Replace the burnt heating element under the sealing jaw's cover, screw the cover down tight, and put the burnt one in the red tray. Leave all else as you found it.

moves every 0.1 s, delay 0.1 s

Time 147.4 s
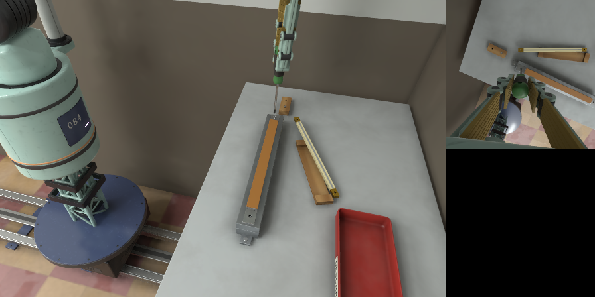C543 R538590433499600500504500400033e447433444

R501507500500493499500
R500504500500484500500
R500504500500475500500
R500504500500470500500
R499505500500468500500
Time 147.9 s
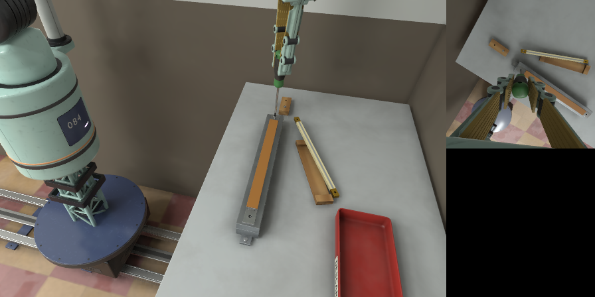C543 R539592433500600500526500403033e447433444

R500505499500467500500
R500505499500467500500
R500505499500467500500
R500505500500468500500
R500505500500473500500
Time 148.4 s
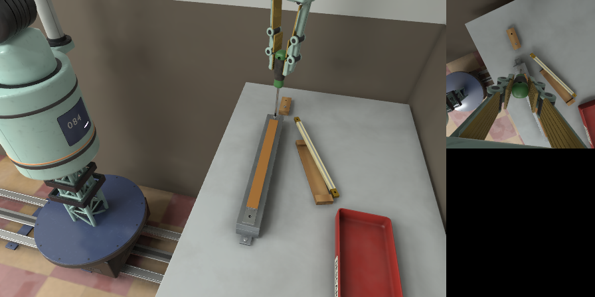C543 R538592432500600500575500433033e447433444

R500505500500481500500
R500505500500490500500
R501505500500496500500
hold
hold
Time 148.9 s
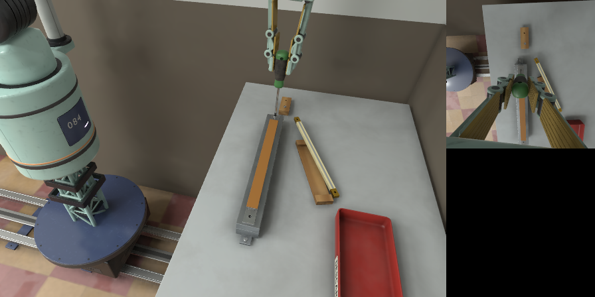C543 R538592432500600500591500458033e447433444

R500504500500496499500
R500503500500489499500
R500503499500476500500
R501503499500465500500
R501503500500459500500
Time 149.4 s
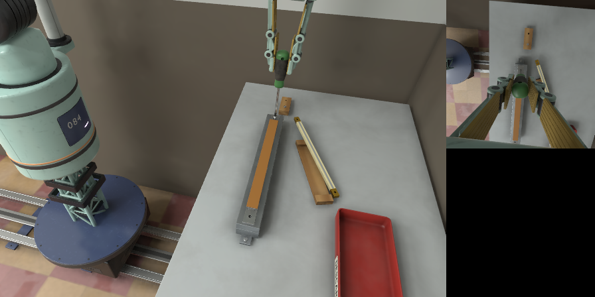C543 R539592432500600500597500474033e447433444

R500503500500457499500
R500503500500457499500
R500503500500457499500
R501503500500457499500
R501503501500457499500
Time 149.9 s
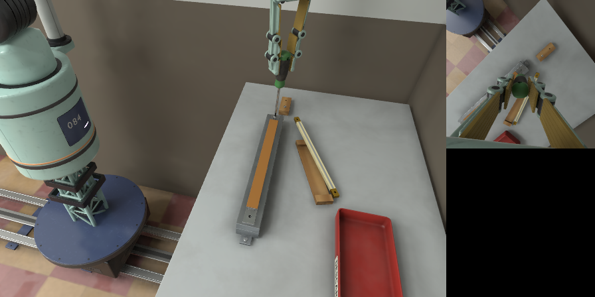C543 R539592432500600500588500547033e447433444

R501503500500457499500
R501503501500457499500
R501503501501457499500
R501503501501457499500
R500503501501457500500
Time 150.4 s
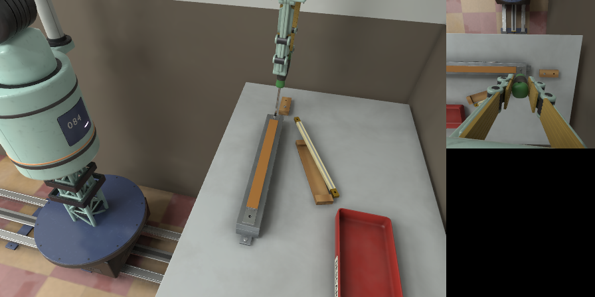C543 R539592432500600499530501595033e448433444

R500503501501457500500
R500503501501457500500
R500503500501457500500
R500503500501457500500
R499503500501457500500
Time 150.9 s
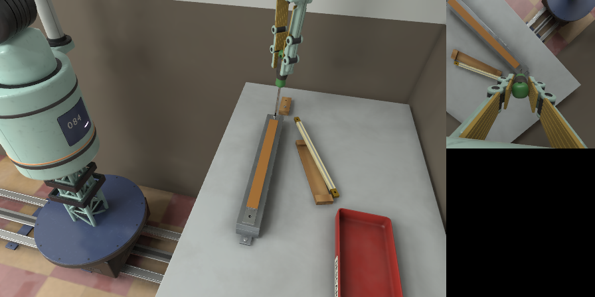C543 R539592433500600499455501589033e448433444

R499503501501457500500
R499503501500457500500
R500503501500457500500
R500503500500457501500
R500503499500457501500
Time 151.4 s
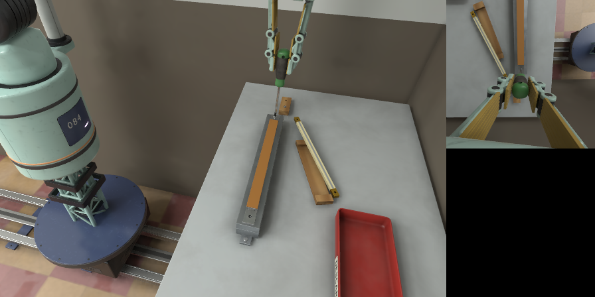C543 R539592433500600500403501526033e447433444

R499503500500457500500
R499503500500457500500
R499503500500457500500
R500503499500457500500
R500503499500457500500
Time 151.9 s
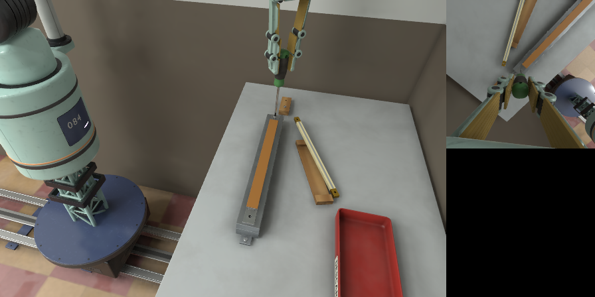C543 R539592433500600500409500458033e447433444

R500503500500457500500
R500503500500458500500
R500503500500465500500
R500503500500475500500
R500503500500487499500
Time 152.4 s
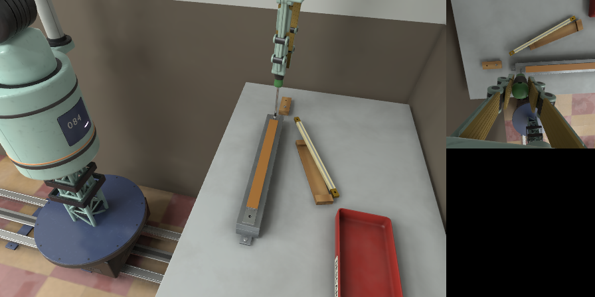C543 R538592433500600500461500408033e447433444

hold
hold
hold
R501500500
R500496499
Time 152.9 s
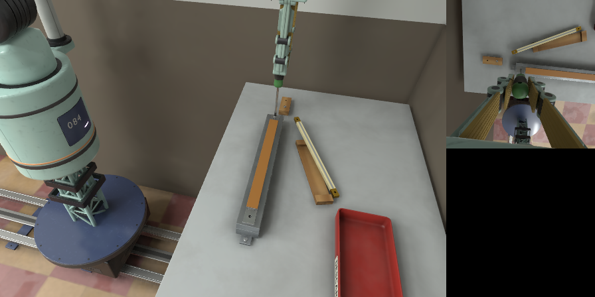C543 R538592433500600500471500404033e447433444

R499490496501503499500
R497485490502508497500
R492486476505520492500
R488490463508532488500
R484495453511543486500
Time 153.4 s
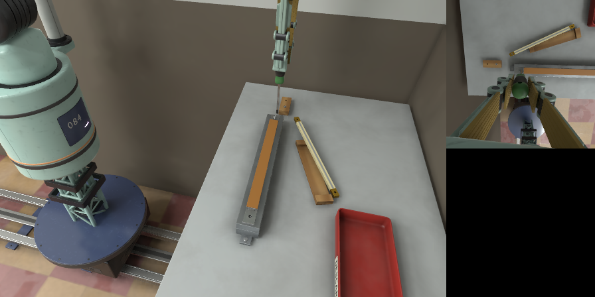C543 R537587428505600502459504409033e441429441

R483498451513550486500
R486501453514553488500
R488501455515554491500
R492501458517554494500
R494502458519553495500
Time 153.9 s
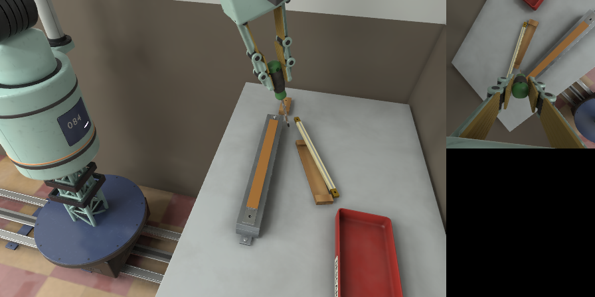C543 R530586405534594509409535477033e425422427

R495502459521552495500
R495502460522551495500
R496501462523551496500
R496502463523550496500
R496503465524550495500
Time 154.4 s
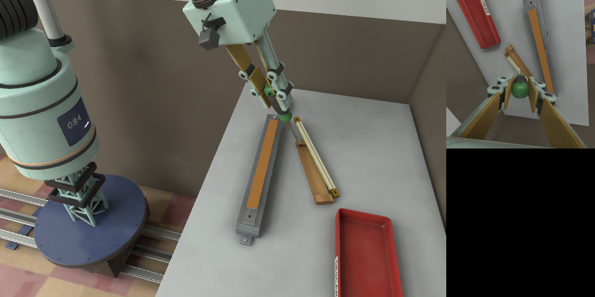C543 R528587384549587506437530571033e421423417

R496503466525550494500
R496502467526550494500
R495503468526549494500
R494503470527548493500
R494503471528547491500
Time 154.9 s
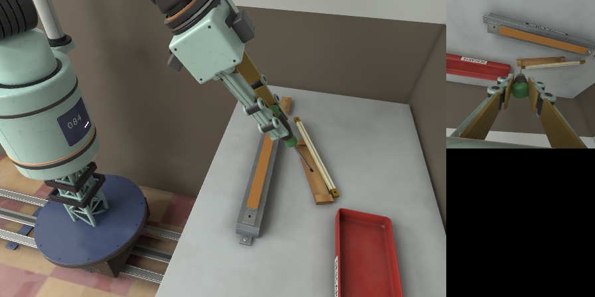C543 R526589364559581496529483594033e420425408

R493505472529547490500
R491506474529546489500
R489507475530545487500
R488509477530544485500
R485513477531543481500
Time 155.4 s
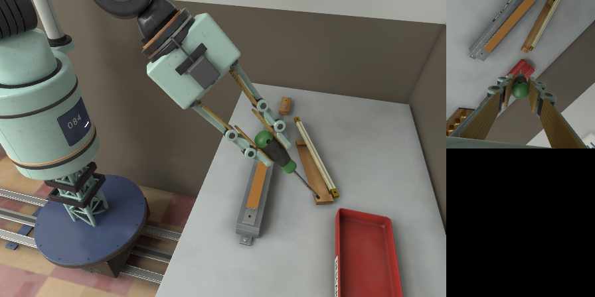C543 R521592350567573486574437522033e420428400

R481518479531541478500
R477522477531539475500
R475525477530536473500
R475526478527530474500
R476525479524525475500
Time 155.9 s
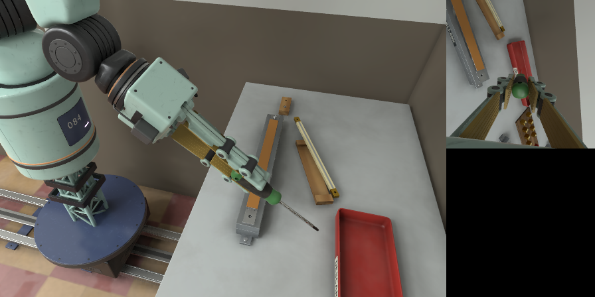C543 R512601340578557473536425445033e425438384

R478524482522521476500
R480524484520518477500
R481524486518515477500
R482523487516513477500
R483523488515511478500
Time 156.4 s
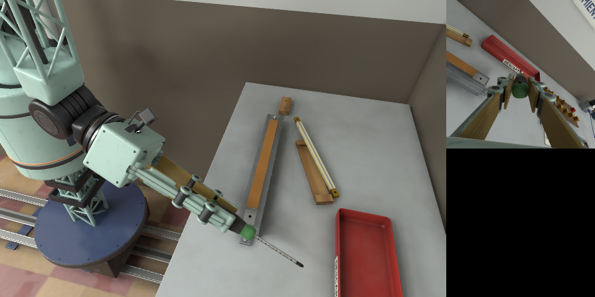C543 R500613330584537460481451415033e434464357

R484523489514509478500
R485524489513508478500
R487527489512506479500
R489530491510505481500
R492533494508504485500
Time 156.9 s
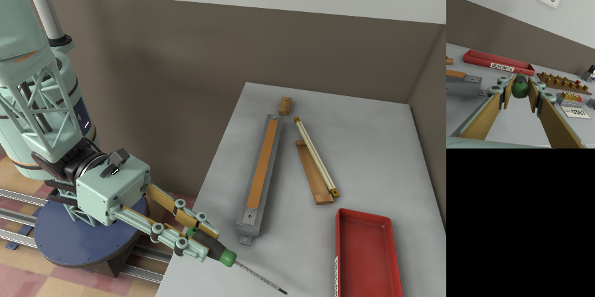C543 R491625324586517453454486412033e439498334

R496534497504502491500
R499530500
R501522501
R501514501
R500507500
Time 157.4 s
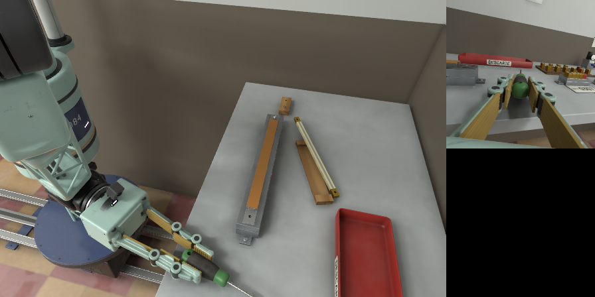C543 R489641322587508451451500413033e441526324

R500503500
hold
hold
hold
R500500500500500500514
hold
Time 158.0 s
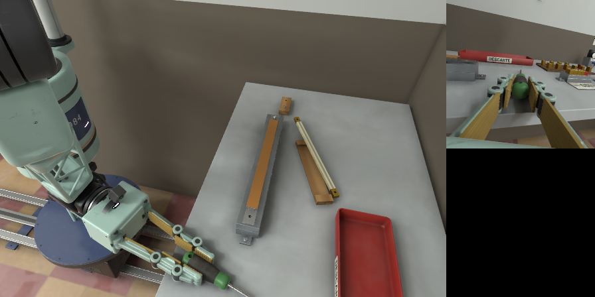C543 R489643322587509451451500413033e442527324

hold
hold
hold
hold
R500495500
R500488501
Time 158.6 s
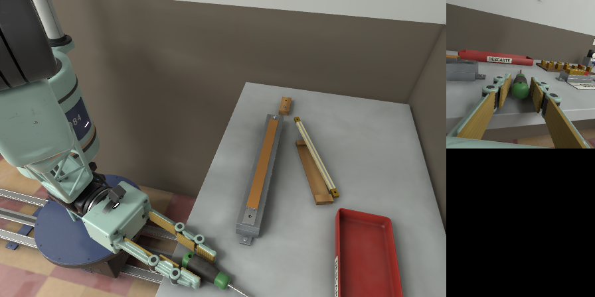C543 R489643322587509451451500413047e442527324

R503478504502500501500
R506473508506499503500
R511475514510498507500
R514482519513498509500
R517486522514498510500
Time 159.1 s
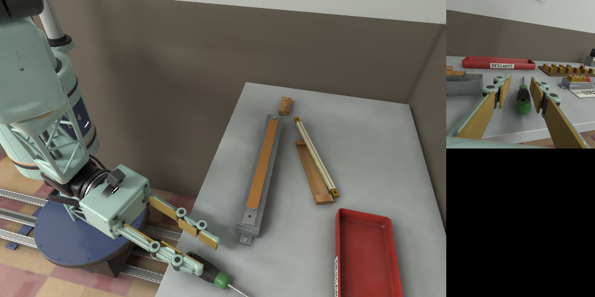C543 R491633325587516453452504413047e442509331

R517487524515498511500
R517488526516498512500
R518488528516497512500
R520489529516497513500
R520488531516497513500
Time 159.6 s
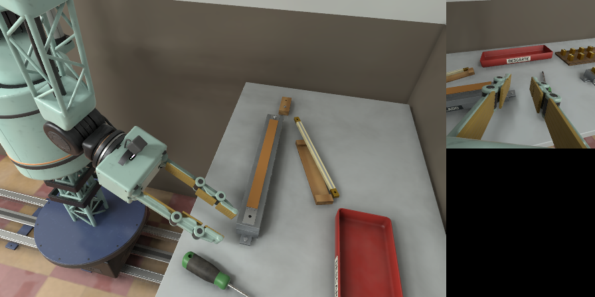C543 R500626338583541463453518414047e443475354

R521488534515496515500
R521488536514495517500
R522488538510491519500
R522490540506486521500
R519492537502482520500
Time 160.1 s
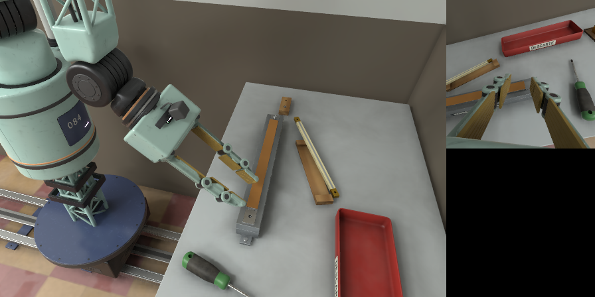C543 R512620358570570484455526414047e436443388

R516494532498480517500
R513496528495480513500
R513498528495479509500
R514498530495478507500
R513499531494476506500
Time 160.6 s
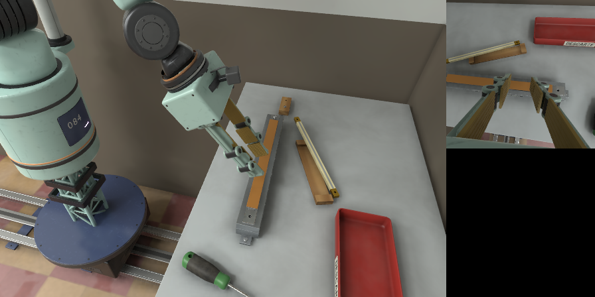C543 R519617373554584499479512403047e436437400

R513500533494475505500
R513500534494475505500
R513501535495475505500
R513502536494475505500
R511503535493475505500
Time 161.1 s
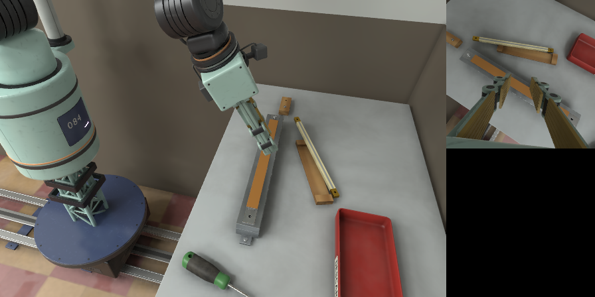C543 R527617392542590510525499403047e442437410

R511503536492474505500
R511503536492474505500
R512503536491474505500
R511504536492474506500
R510504535492474507500
